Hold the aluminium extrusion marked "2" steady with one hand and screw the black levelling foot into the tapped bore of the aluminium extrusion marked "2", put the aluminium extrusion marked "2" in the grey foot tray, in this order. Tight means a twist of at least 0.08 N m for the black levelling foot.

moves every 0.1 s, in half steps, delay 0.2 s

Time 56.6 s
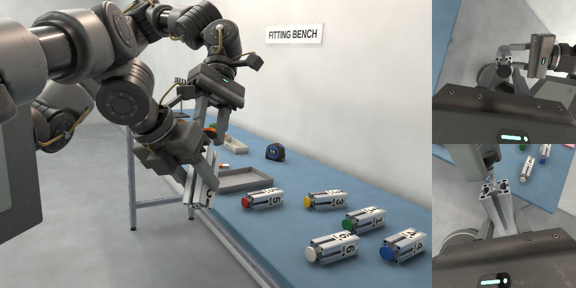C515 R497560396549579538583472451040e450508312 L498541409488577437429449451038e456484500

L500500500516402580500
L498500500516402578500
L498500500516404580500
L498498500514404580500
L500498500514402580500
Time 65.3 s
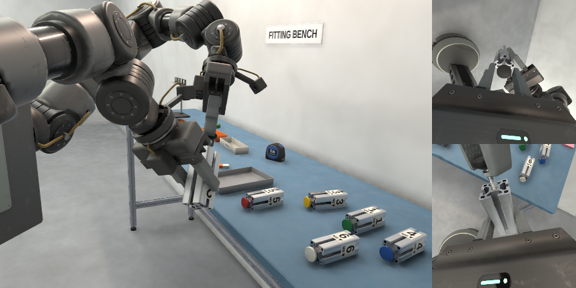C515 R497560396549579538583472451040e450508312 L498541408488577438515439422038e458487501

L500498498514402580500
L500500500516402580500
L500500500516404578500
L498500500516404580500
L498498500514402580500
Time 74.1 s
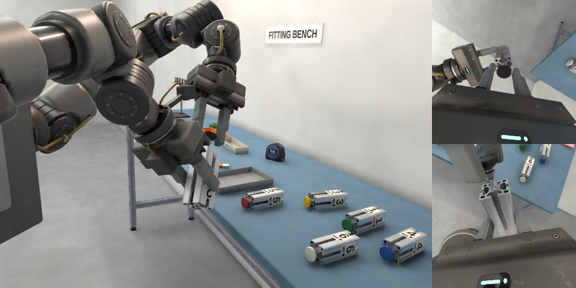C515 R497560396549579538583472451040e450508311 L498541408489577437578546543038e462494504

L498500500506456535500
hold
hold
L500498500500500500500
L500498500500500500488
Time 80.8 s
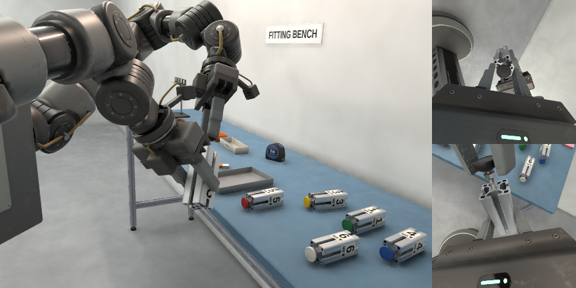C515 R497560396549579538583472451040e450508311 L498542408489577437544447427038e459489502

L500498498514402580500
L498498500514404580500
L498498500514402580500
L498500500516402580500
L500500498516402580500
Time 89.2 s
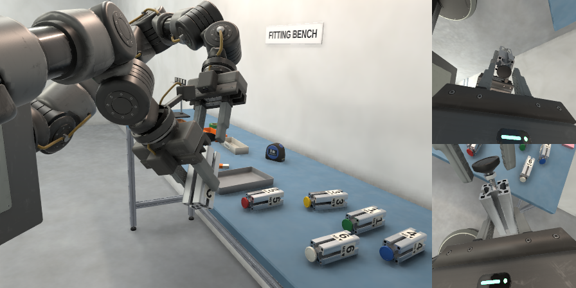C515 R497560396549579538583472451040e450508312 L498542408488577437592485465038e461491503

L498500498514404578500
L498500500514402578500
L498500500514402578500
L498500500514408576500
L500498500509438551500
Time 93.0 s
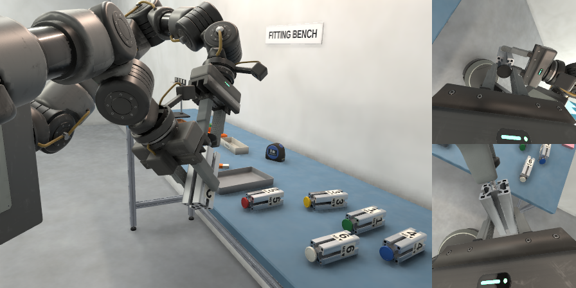C515 R497560396549579537583472451040e450508312 L498542408488577437435446446029e457486500

L498500498486598420500
L498500500486598420500e495488493
L498500500486596422500
L500500500484598422500
L500502500484598422500
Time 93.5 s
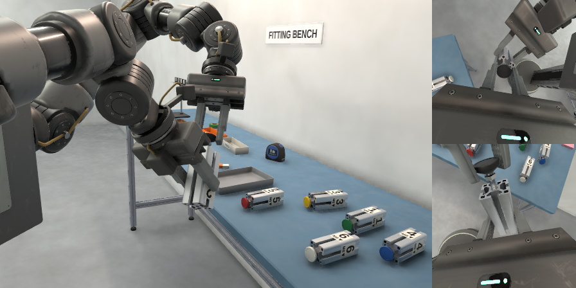C515 R497560396549579538583472451040e450508311 L498542408488577438402503522029e455481498

L500500498484598420500
L498500498486596420500
L498500498489578436500
L498500500494544463500
hold
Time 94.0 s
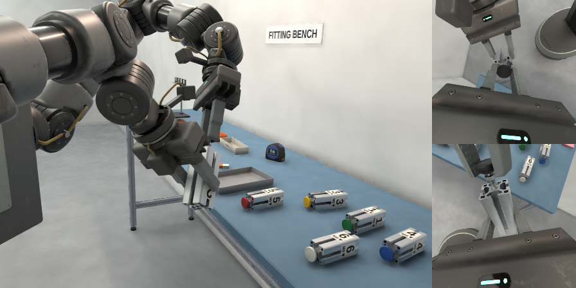C515 R497560396549579537583472451040e450508312 L498542408488577437467557576029e453478496

hold
L500500500500500500500
L498500498500500500497
L498500498500500500497
L498500498500500500497
L500500500500500500509
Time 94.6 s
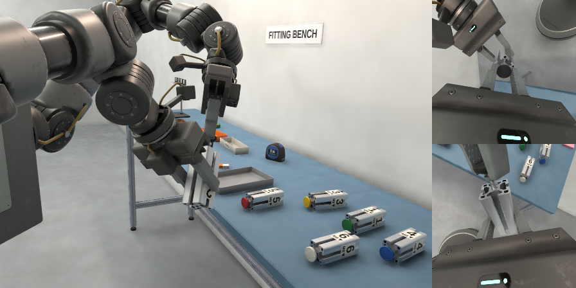C515 R497560396549579538583472451040e450508312 L498542408488577437492562578029e452477495

hold
hold
hold
L498500500502480516500
L498500500507446543500
L498500500513418568500
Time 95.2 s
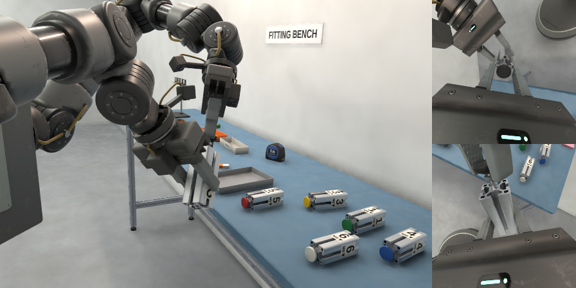C515 R497560396549579538583472451040e450508312 L498542408488577437491562578038e452477495

L500498500514406578500
L500498498514402580500
L500498498514402578500
L498500500516404578500
L498500500516404578500
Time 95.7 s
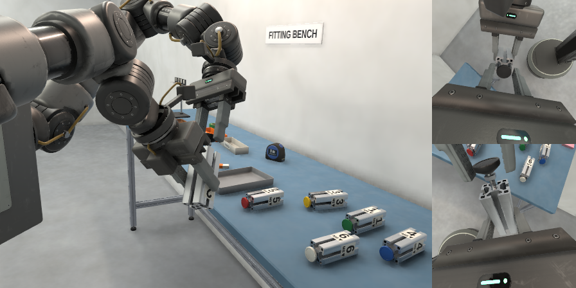C515 R497560396549579538583472451040e450508311 L498542408488577437417527549038e454480497

L500500500514404580500
L500500500514402580500
L500500500514402580500
L498500500516402578500
L498500500516402580500
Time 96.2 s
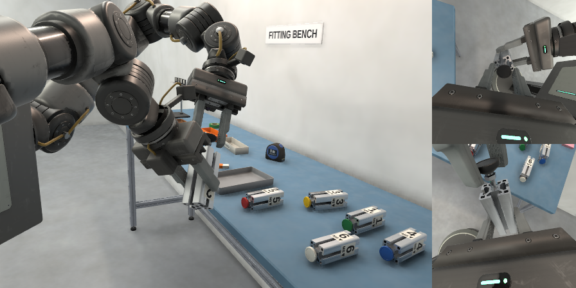C515 R497560396549579538583472451040e450508311 L498542408488577437411464472038e456484499

L498498498514404580500
L500498500514404580500e513520509
L500498500514404578500
L500500500516402578500
L500500498516402580500
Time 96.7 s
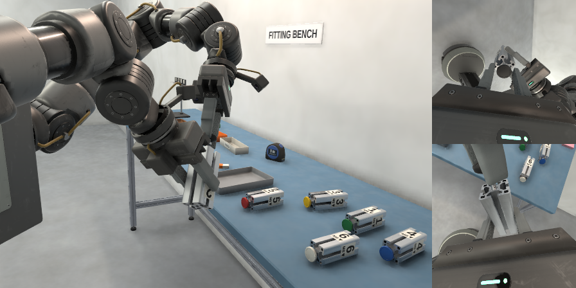C515 R497560396549579538583472451040e450508311 L498542408488577437493436423038e458487501

L500500498516402580500
L500500500514402580500
L500500500514402580500
L498500500514404580500
L498498500516404580500e510516503
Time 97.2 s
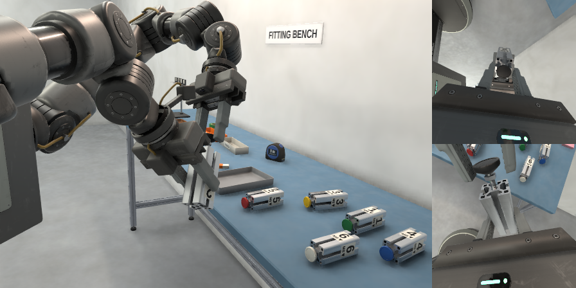C515 R497560396549579538583472451040e450508311 L498542408489577437583472451038e460490502

L498498500516402580500
L500500500516402580500
L500500500514402580500
L498500500514404578500
L498500500514402580500
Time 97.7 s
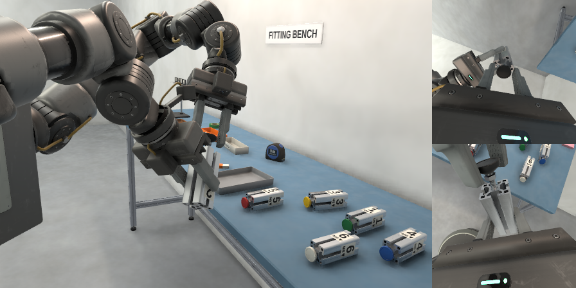C515 R497560396549579538583472451040e450508312 L498542408488577437589536528038e462494503

L498498498511422564500
L500498498506456537500
L500500500503486512500
hold
L498500500
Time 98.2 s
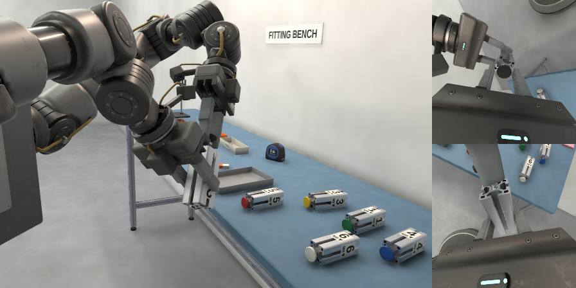C515 R497560396549579538583472451040e450508312 L498542408488577437533563571038e464496504

L498498500500500500488
hold
hold
hold
L500500500499506494500
L500500498495536469500
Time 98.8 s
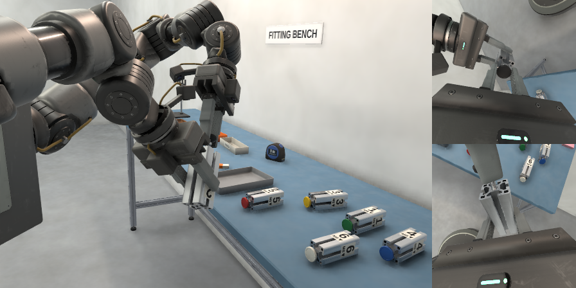C515 R497560396549579538583472451040e450508312 L498542408488577437532563571029e464496503

L500500498490570443497
L498500498486592426497e498494498
L498500500486598422497
L498500500486598420500
L500500500484598420500
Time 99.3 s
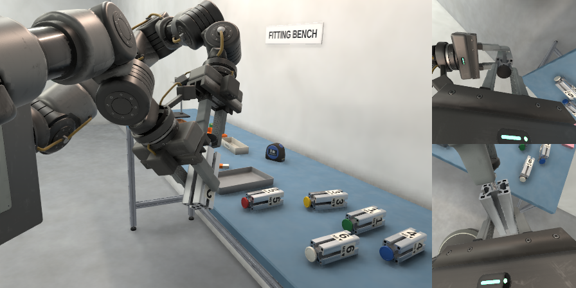C515 R497560396549579538583472451040e450508311 L498542408488577437572550548029e463494503

L498500498484598420500
L498500498486598420500
L498500500486596420500
L498500500486596422500
L498500500484598420500e496494498
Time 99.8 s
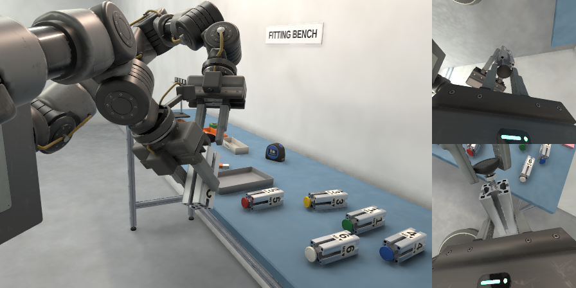C515 R497560396549579538583472451040e450508311 L498542408488577437595490470029e461491502

L500500500486598420500
L500500498486598420500
L498500498486598420500
L498500498486596422500
L498500500484598420500
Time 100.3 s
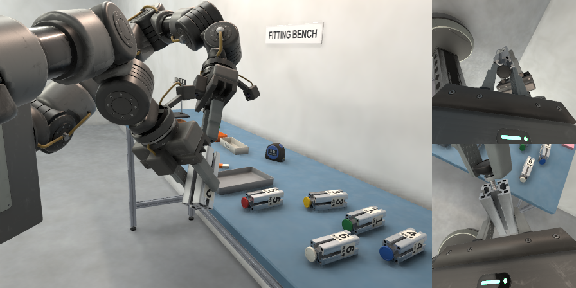C515 R497560397549579538583472451040e450508311 L498542408489577437522441423029e459489502

L498500500486598420500
L498500500486598420500
L498500498486598420500
L498500498486598422500
L500500500486596422500e495492493
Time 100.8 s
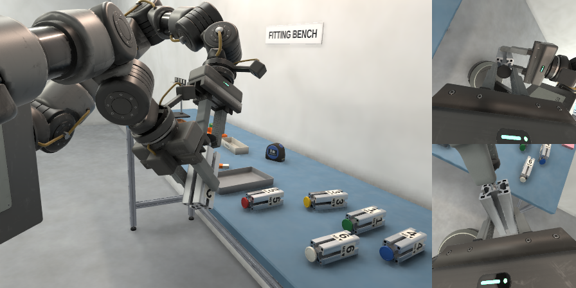C515 R497560397549579538583472451040e450508311 L498542408489577437427451452029e457485500

L500500500484598422500
L500500500484598420500
L498500500486598420500
L498500500486596420500
L498500498486598420500
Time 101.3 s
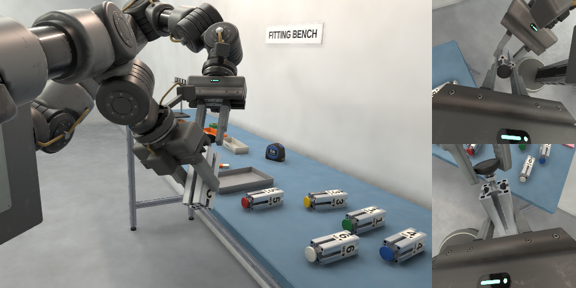C515 R497560396549579537583472451040e450508312 L498542408488577437405510530029e455482498

L500500500486598420500
L500500500486592426500
L500500500491562451500
L498500500496528477500
hold
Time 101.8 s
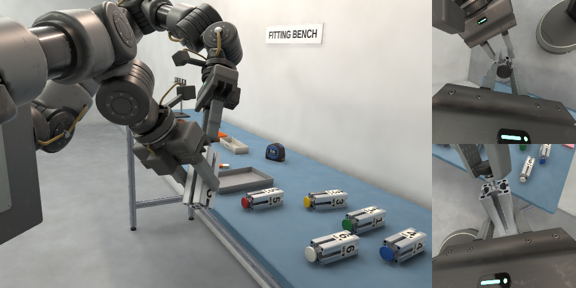C515 R497560396549579538583472451040e450508312 L498542407488577437476559577029e453478495

hold
L500500500500500500500
L500500498500500500515
L500500498500500500509
hold
hold
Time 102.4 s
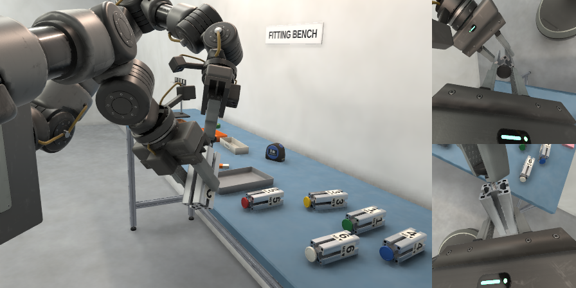C515 R497560396549579537583472451040e450508312 L498542407488577437492562578029e452477495

hold
hold
L498500500502480514500
L498500500507446543500
L498500500513418568500
L500500500514406578500
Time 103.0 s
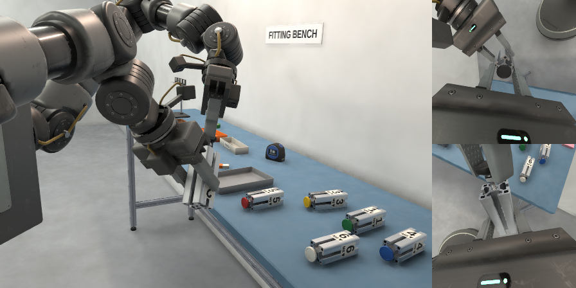C515 R497560396549579538583472451040e450508312 L498543407488577437488562578038e453477495

L500500500514404578500
L500498500514402578500
L498498500516402580500
L500498500514404580500
L500500500514404580500
